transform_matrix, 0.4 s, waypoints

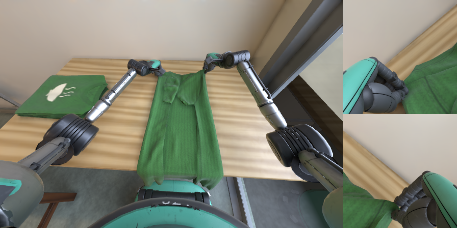R 727 -155 860, 27 16 -95, 93 20 30, 0, tips 15 38 124, 21 51 126, 3 50 126, -13 47 122, -28 49 109. L 734 108 816, 32 -14 -94, -92 22 -34, 0, tips 14 -50 121, 22 -53 126, 4 -46 125, -12 -47 122, -28 -49 109. Base. Head 3 46. Camera 149 4 1248, 57 4 -82, 5 -100 -1
right matrix: -0.240 0.931 0.275 0.727 0.966 0.201 0.161 -0.155 0.095 0.304 -0.948 0.860; gripper: 0.000; thumb: 0.015 0.038 0.124; index: 0.021 0.051 0.126; middle: 0.003 0.050 0.126; ring: -0.013 0.047 0.122; little: -0.028 0.049 0.109
left matrix: -0.252 -0.915 0.315 0.734 -0.966 0.219 -0.136 0.108 0.056 -0.339 -0.939 0.816; gripper: 0.000; thumb: 0.014 -0.050 0.121; index: 0.022 -0.053 0.126; middle: 0.004 -0.046 0.125; ring: -0.012 -0.047 0.122; little: -0.028 -0.049 0.109
base: 0.000 0.000 0.000
head: 0.051 0.798

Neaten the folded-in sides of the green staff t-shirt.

right matrix: -0.239 0.931 0.275 0.728 0.966 0.201 0.161 -0.155 0.095 0.304 -0.948 0.865; thumb: 0.021 0.080 0.099; index: 0.018 0.024 0.112; middle: 0.005 0.038 0.118
left matrix: -0.235 -0.916 0.324 0.736 -0.971 0.209 -0.114 0.109 0.036 -0.342 -0.939 0.814; thumb: 0.020 -0.082 0.101; index: 0.019 -0.029 0.114; middle: 0.006 -0.035 0.118
